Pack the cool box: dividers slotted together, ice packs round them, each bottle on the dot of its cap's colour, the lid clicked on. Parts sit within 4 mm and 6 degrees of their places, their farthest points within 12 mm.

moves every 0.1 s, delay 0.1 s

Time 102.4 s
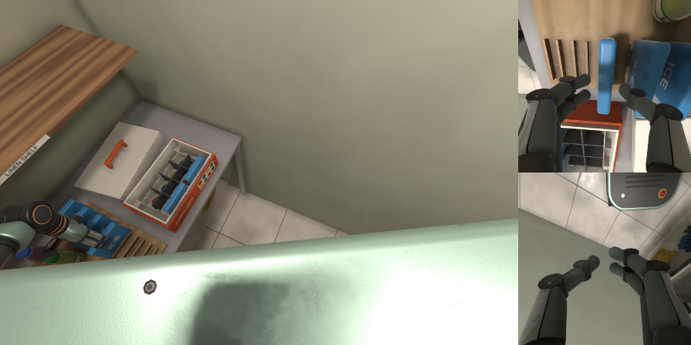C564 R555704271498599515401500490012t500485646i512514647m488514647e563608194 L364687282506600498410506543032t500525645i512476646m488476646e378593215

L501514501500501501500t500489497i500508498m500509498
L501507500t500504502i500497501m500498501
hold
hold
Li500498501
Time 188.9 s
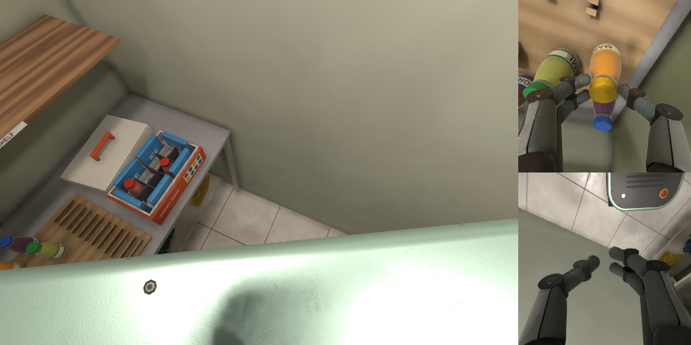C564 R555704272498599515401500490012t500485646i512514647m488514647e563608194 L299688222477597509479505402033t500526645i512475647m488475647e371577207

L501499500t500500501m500499500
Lt500491497i500507498m500508498
Lt500477490i500517494m500518494
Lt500472487i500521492m500523492
L501496499t500479491i500516494m500518494
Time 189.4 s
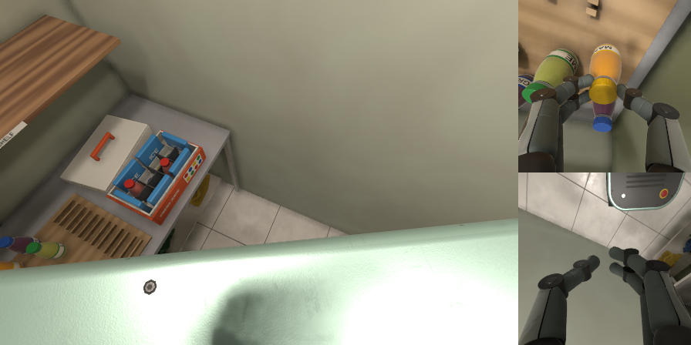C564 R555704272498599515401500490012t500485646i512514647m488514647e563608194 L299688222477597509479505402026t500522644i512479646m488478646e371578207

L502492498500500499500t500478491i500518494m500519494
L504490494500500497500t500477490m500519493
L507491489500500493500t500476490m500520493
L513491484500500488500t500474488i500520492m500521492
L519490481499500484500t500471486i500523491m500524491
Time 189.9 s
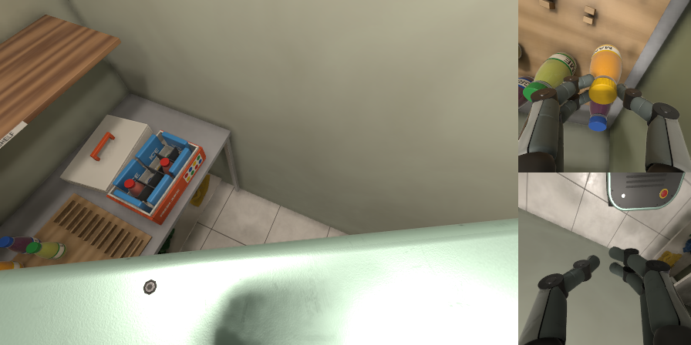C564 R555704271498599515401500490012t500485646i512514647m488514647e563608194 L302685218486599509480507402026t500521644i512479646m488478646e370575206

L526489484499500481500t500469484i500525489m500526489
L531488491499500480500
L535488500500500480500
L537489506500500480500
L539495515500500481500
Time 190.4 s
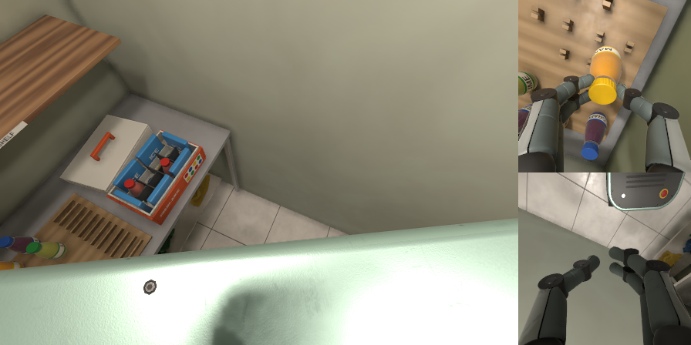C564 R555704272498599515401500490012t500485646i512514647m488514647e563608194 L318680214520598509483512402025t500521644i512479646m488478646e369574207

L541501525498500483500
L541504535497501485500
L538504541495502489500
L539505546494502492500
L540506546493502496500
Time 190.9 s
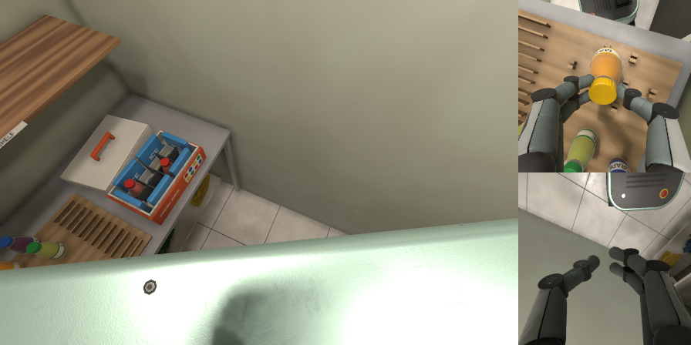C564 R555704271498599515401500490012t500485646i512514647m488514647e563608194 L338683232542591502484510402025t500521644i512479646m488478646e370577210

L542507544493502499500
L543506540494502502500
L546503537494501505500
L550500534494501508500
L552497530495501511500
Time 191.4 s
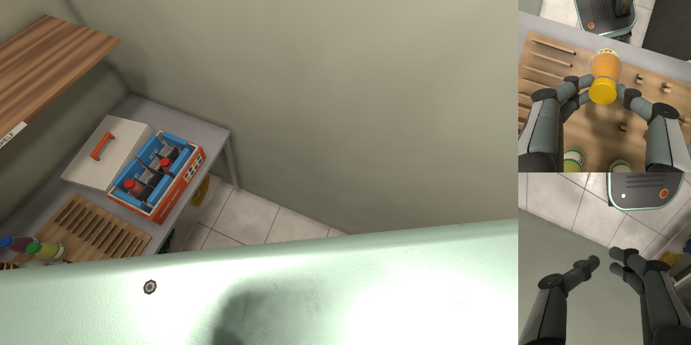C564 R555704271498599515401500490012t500485646i512514647m488514647e563608194 L360686251537592489480496402025t500521644i512479646m488478646e369576210

L555494528497500513500
L552491526500499516500
L545489526503498517500
L538487528505497518500
L530485529507496518500
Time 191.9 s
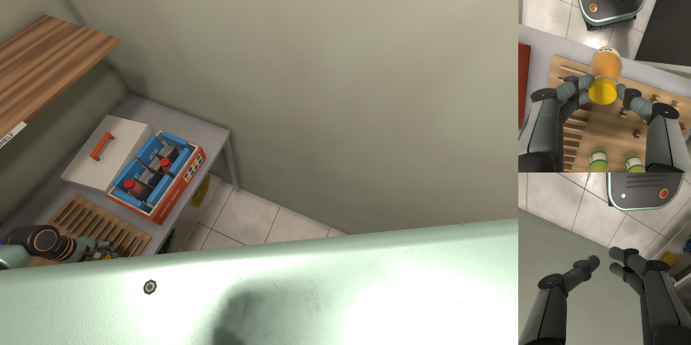C564 R555704271498599515401500490012t500485646i512514647m488514647e563608194 L384682265510599490483492402025t500521644i512479646m488478646e372580206

L524479532508494518500
L520473535508492518500
L515466538507491516500
L511461539506490513500
L507458540505489509500
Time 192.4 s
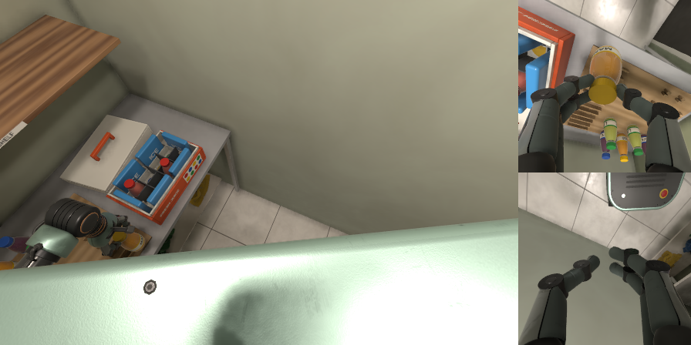C564 R555704271498599515401500490012t500485646i512514647m488514647e563608194 L392668284481598502499502400025t500521644i512479646m488478646e386599206

L503458540504488506500
L500463544504488503500
L498473548504488501500
L497486552503488500500
L499498552501488500500
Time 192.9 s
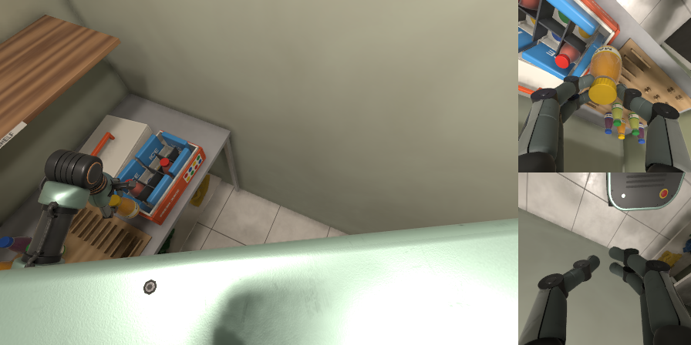C564 R555704271498599515401500490012t500485646i512514647m488514647e563608194 L392652307476597504520509402025t500521644i512479646m488478646e398613228

L503503546499490499500
L506503535497491499500
L505502522496494500500
L503500509
hold
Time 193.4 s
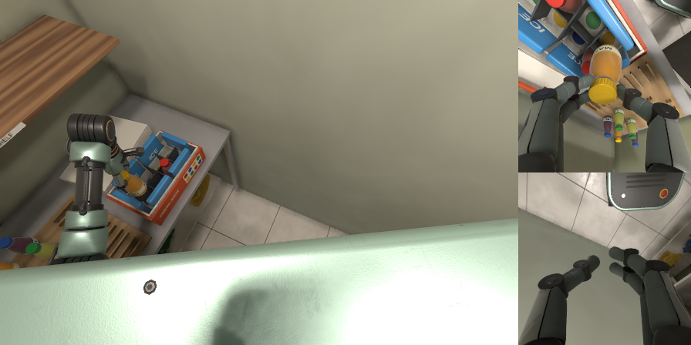C564 R555704271498599515401500490012t500485646i512514647m488514647e562608193 L393654323477597496533504406025t500521644i512479646m488478646e411618248

hold
hold
hold
hold
L501499499
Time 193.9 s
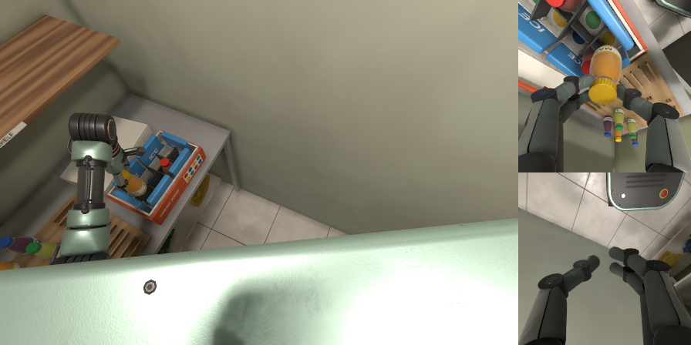C564 R555704271498599515401500490012t500485646i512514647m488514647e563608194 L393654323477597496533504406025t500521644i512479646m488478646e411618249

hold
hold
hold
L500508499502500499500
L500520499503499498500
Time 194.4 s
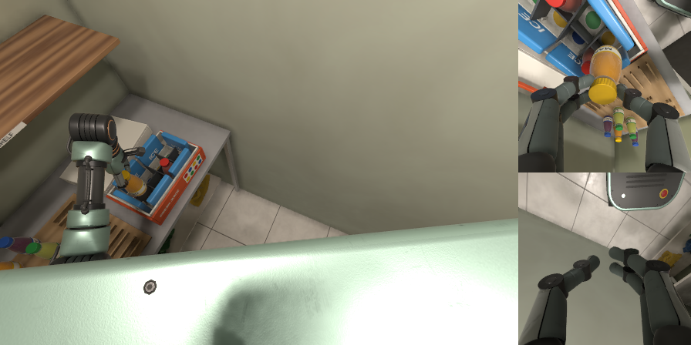C564 R555704271498599515401500490012t500485646i512514647m488514647e563608194 L393655323477597497533505406025t500521644i512479646m488478646e411618248

L500535499502499498500
L501544499
L501550499
L501548499
L501539499500501500500
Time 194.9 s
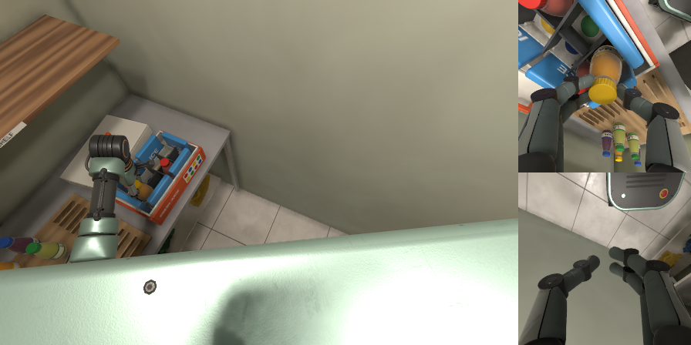C564 R555704271498599515401500490012t500485646i512514647m488514647e563608194 L393678323479598498534506406025t500521644i512479646m488478646e415620245

L501526499
L501513500
L501508499
hold
hold
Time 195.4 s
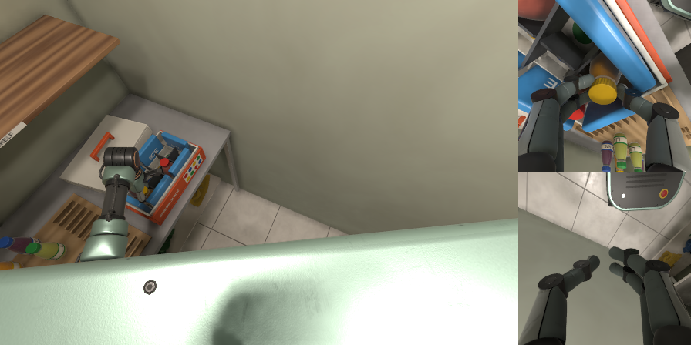C564 R555704271498599515401500490012t500485646i512514647m488514647e563608194 L393687323479598498533506406025t500521644i512480646m488478646e417620246

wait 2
Lt500483494i500513496m500514496
Lt500500501i500501500m500501500
Lt500501500i500499500m500499500
L500498499t500502500i500497500m500497500
L500492499t500503499i500497500m500497500
L499485499t500507500i500493500m500494500
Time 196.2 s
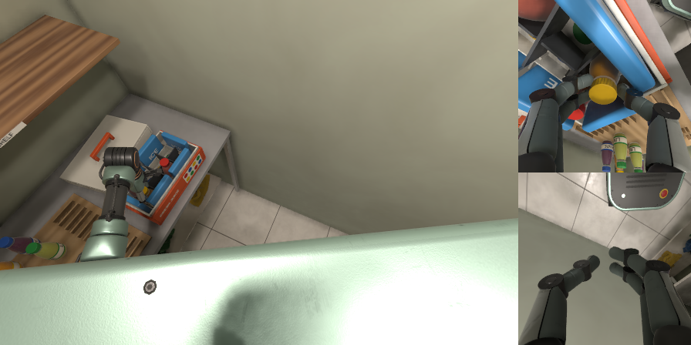C564 R555704271498599515401500490012t500485646i512514647m488514647e562608194 L393686323479598498533506406031t500524645i512477646m488475647e417620246

L498480499501499500500t500507500i500493500m500494500
L495478497501498499500t500505501m500496500
L486481494503494498500m500498500
L476485491504490498500
L467492487506487497500t500501500
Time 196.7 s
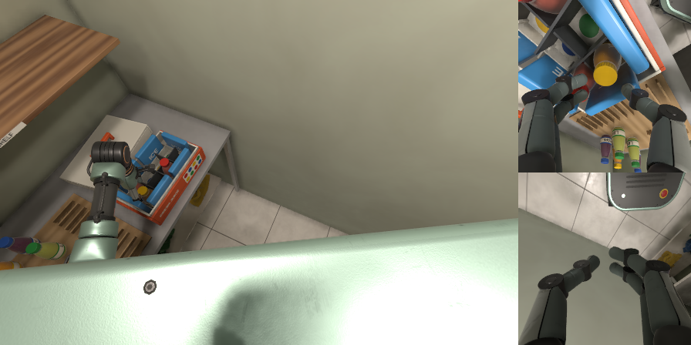C564 R555704271498599515401500490012t500485646i512514647m488514647e562608194 L389677322481598500538508408044t500531645i512470646m488470647e409618242

L460497484508484496500
L459502483509484495500
L459503483509484495500
L460503482509483495500
L460503482509483496500
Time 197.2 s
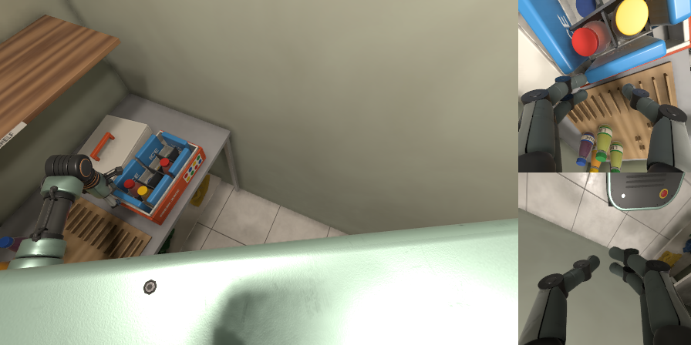C564 R555704271498599515401500490012t500485646i512514647m488514647e563608194 L369677314487599510563516424045t500532645i512469646m488470647e388606230

L462503482509483496500
L463504482508484496500
L462504481509483496500
L463503482509483497500
L464502481509483497500
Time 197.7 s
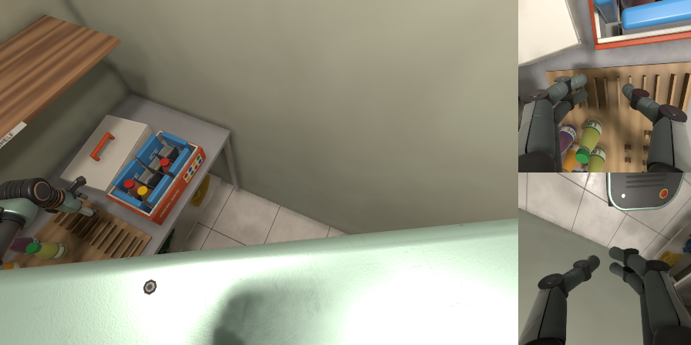C564 R555704271498599515401500490012t500485646i512514647m488514647e563608194 L349679306490597521584520449045t500532645i512469646m488470647e376593222

L464502481509483497500
L465501480509483497500
L468501481509484498500
L468501479509483498500
L470501479508483498500
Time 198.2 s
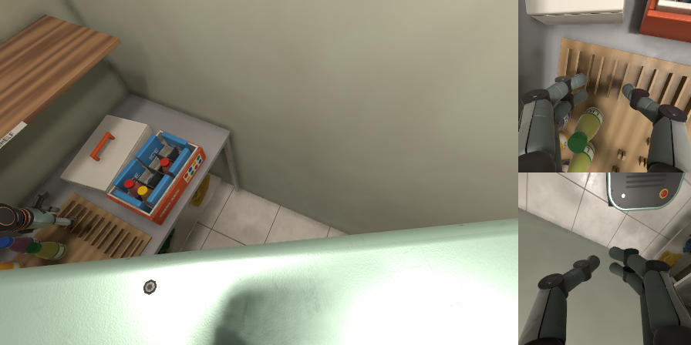C564 R555704271498599515401500490012t500485646i512514647m488514647e563608194 L330681296486593533596521480045t500532645i512469646m488470647e371584217

L471501479508483498500
L472500479508483497500
L473500476507482496500
L477499475506483495500
L484499474504484494500
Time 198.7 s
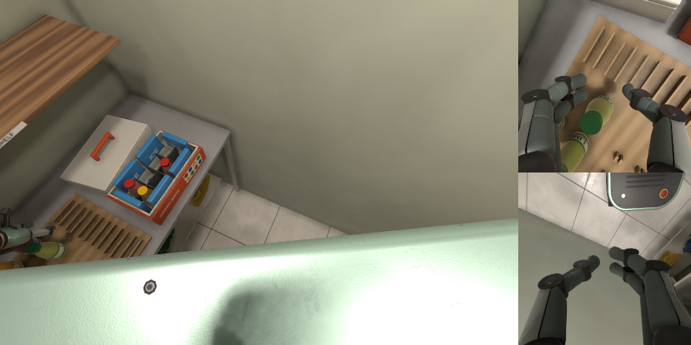C564 R555704271498599515401500490012t500485646i512514647m488514647e563608194 L315681285480589540598515513045t500532645i512469646m488470647e370581215

L492500473502486493500
L502501475501489494500
L508501479501492495500
L507500488
hold
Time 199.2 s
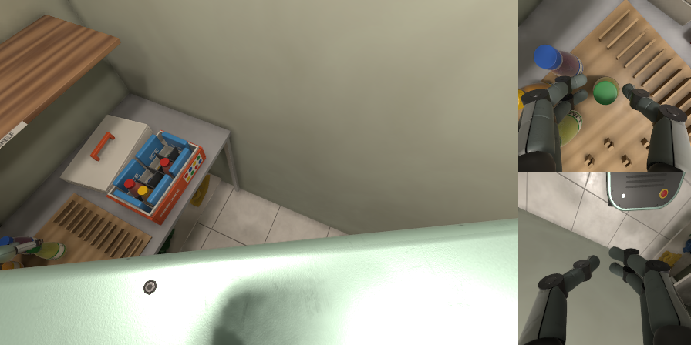C564 R555704271498599515401500490012t500485646i512514647m488514647e563608194 L313682273482590540594505534045t500532645i512469646m488470647e368575211

hold
hold
hold
hold
L502499500
hold
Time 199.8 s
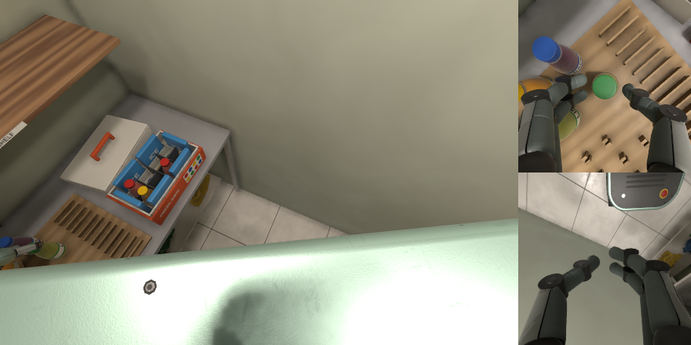C564 R555704271498599515401500490012t500485646i512514647m488514647e563608194 L314682273482590540594504533045t500532645i512469646m488470647e368575211

hold
hold
L500505501t500498500i500501500m500502500
L500511502t500492499i500506499m500506499
L501513501t500497500i500502500m500503500
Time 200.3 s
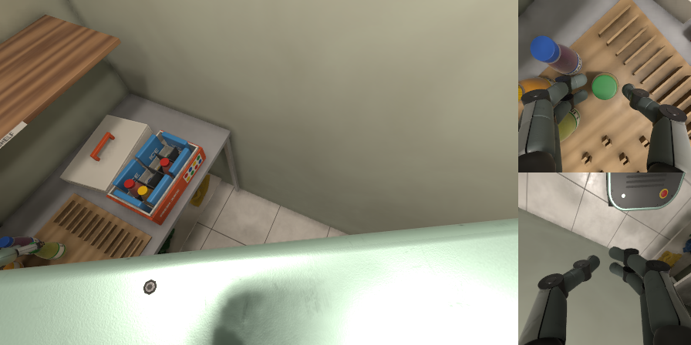C564 R555704271498599515401500490012t500485646i512514647m488514647e563608194 L313685273482590540594504533042t500530645i512471646m488471646e370579212

L501510500t500501500m500499500
L502505500i500498501
L501501500500500500500m500498500
L501499500t500501500
hold
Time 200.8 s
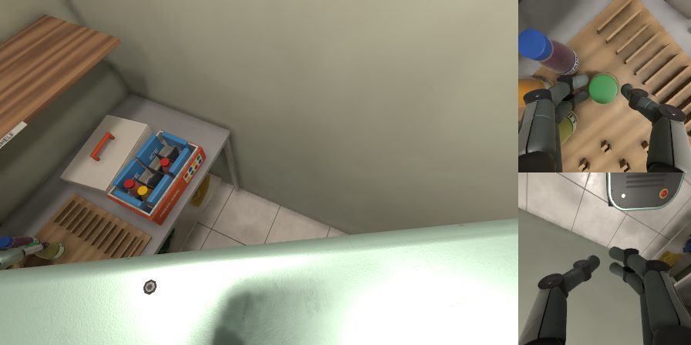C564 R555704271498599515401500490012t500485646i512514647m488514647e563608194 L314688273482590540594504533042t500530645i512471647m488471646e372583213

Lt500496500i500505500m500504500
L501499500t500489500i500511500m500511500
L501500500t500492499i500507499m500506499
Lt500499500i500503500m500502500
Lt500494498i500506498m500505499
Lt500481493i500516494m500515495
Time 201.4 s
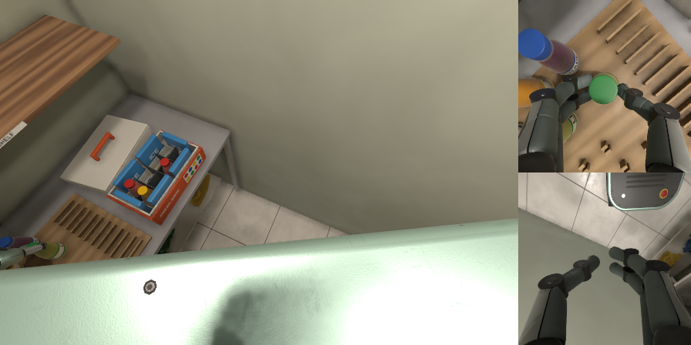C564 R555704271498599515401500490012t500485646i512514647m488514647e563608194 L314688273482590540594504533029t500523645i512478647m488478646e372584213

Lt500469486i500525490m500524491
Lt500468484i500527489m500526490
L501498500
L501493501i500527489m500525490
L500486505
L500482516500499502500
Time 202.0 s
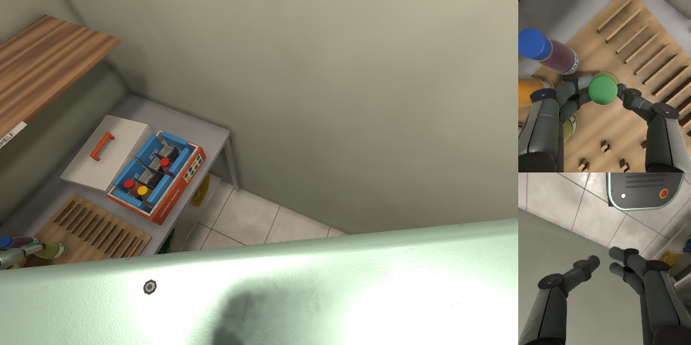C564 R555704271498599515401500490012t500485646i512514647m488514647e563608194 L314687273482590539594504534025t500521644i512479646m488479646e371581212

L503480529499497504500
L511481540499497504500
L519480546500498503500
L528480546500498501500
L533479544499498499500
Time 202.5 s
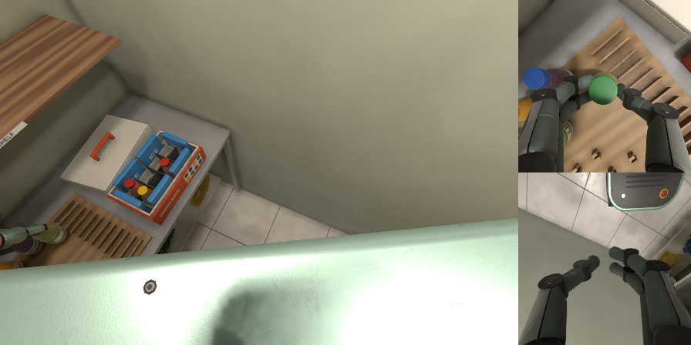C564 R555704271498599515401500490012t500485646i512514647m488514647e563608194 L318678291476589538593509537025t500521644i512479646m488479646e369579216

L537477541499499498500
L538475536500500498500
L540472534500500498500
L540471531500500498500
L541469531501501498500
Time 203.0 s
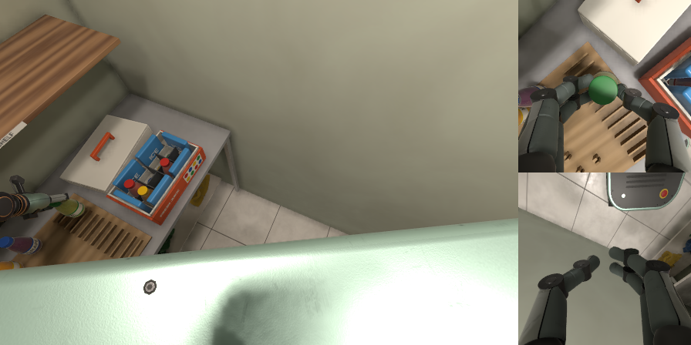C564 R555704271498599515401500490012t500485646i512514647m488514647e563608194 L337666310478591536592507538025t500521644i512479646m488479646e369580220

L542469530501501498500
L542472531501501498500
L542476533
L541483537501501499500
L541489540
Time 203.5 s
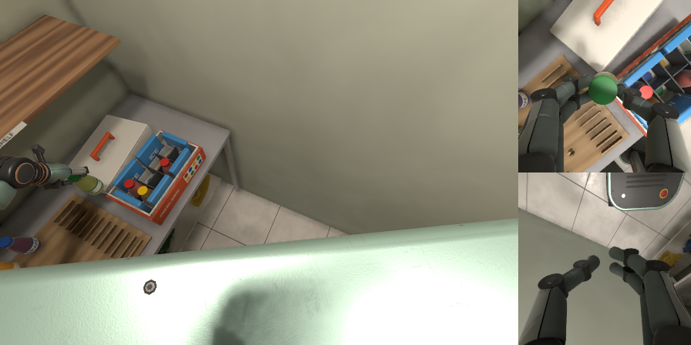C564 R555704271498599515401500490012t500485646i512514647m488514647e563608194 L358653327481591538593504537025t500521644i512479646m488479646e376593228

L541494542
L540497543
L539499543
L539500542499500500500
L540501543
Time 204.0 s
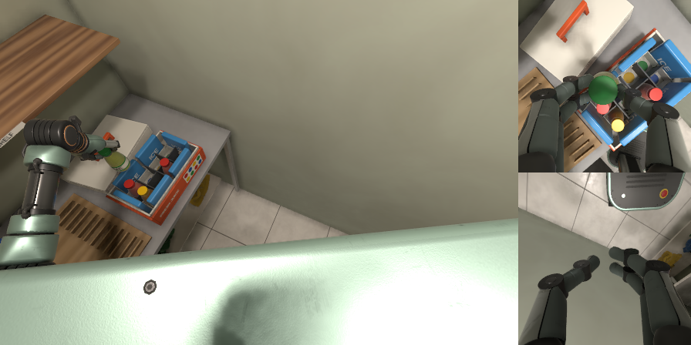C564 R555704271498599515401500490012t500485646i512514647m488514647e563608194 L377652349482591538593503536025t500521644i512479646m488479646e400612251

L538502542
L537503541
L534503538500500501500
L527502530
L520501522
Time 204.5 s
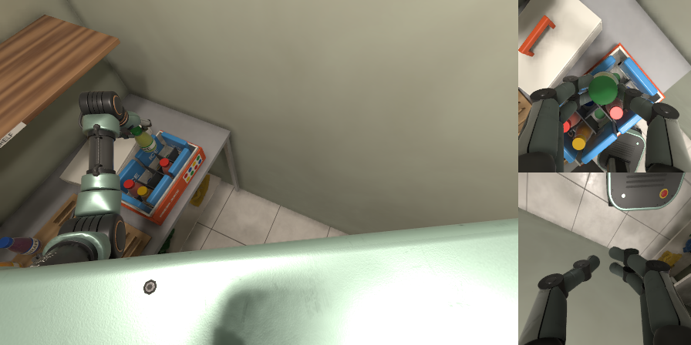C564 R555704271498599515401500490012t500485646i512514647m488514647e562608193 L396654370482591537593504536025t500521644i512479646m488479646e420611272

L510499510
L503498502
hold
hold
hold
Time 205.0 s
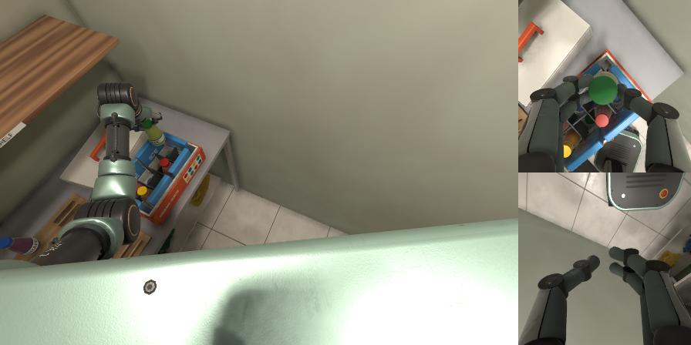C564 R555704271498599515401500490012t500485646i512514647m488514647e563607193 L399654375482591537593504536025t500521644i512479646m488479646e423610275

hold
hold
L500499498
hold
hold
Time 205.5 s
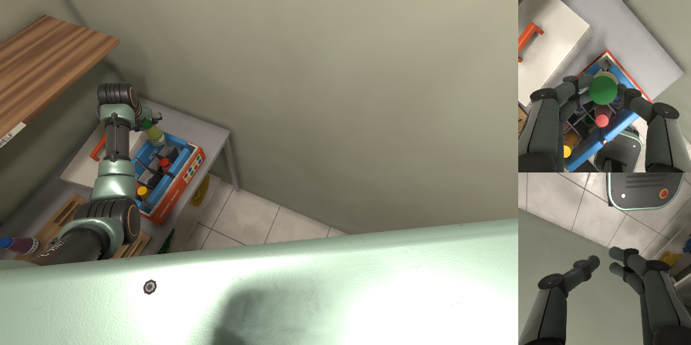C564 R555704271498599515401500490012t500485646i512514647m488514647e563608193 L399655374482591537593504536025t500521644i512479646m488479646e422610274

hold
L500507499
L499519499500501500500
L500535499
L500544499
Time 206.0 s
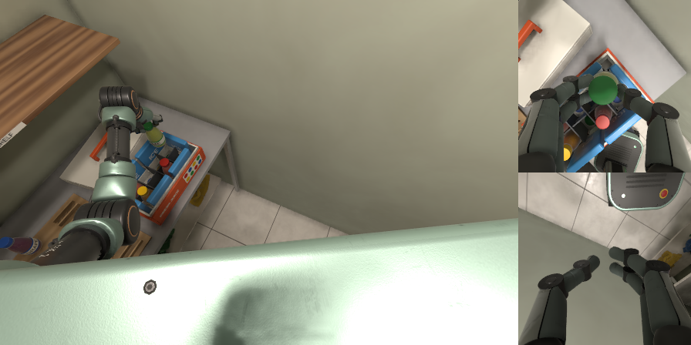C564 R555704271498599515401500490012t500485646i512514647m488514647e563608193 L399660374482591537593504536025t500521644i512479646m488479646e423610274

L501550499
L501548499
L501538498
L500526498
L500513499
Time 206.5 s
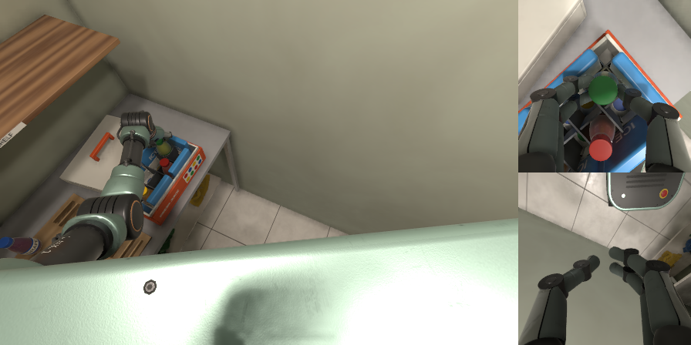C564 R555704271498599515401500490012t500485646i512514647m488514647e563608193 L399684374482591537593504535025t500521644i512479646m488479646e424608278

L501507499
L501502499
hold
hold
Lt500483494i500514496m500513496
